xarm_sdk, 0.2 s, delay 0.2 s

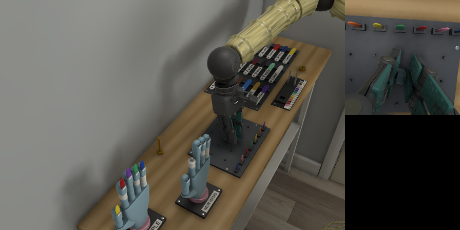R 536 164 35, -23 1 -97, 2 100 1, 17. Camera 107 793 791, 55 -50 -67, -70 -72 -3
arm.set_servo_cartesian([536.5, 163.6, 35.1, 179.5, -13.4, 179.2])
arm.set_gripper_position(130)

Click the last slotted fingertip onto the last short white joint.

arm.set_servo_cartesian([528.6, 195.3, 93.1, 179.7, -13.4, 169.6])
arm.set_gripper_position(2)
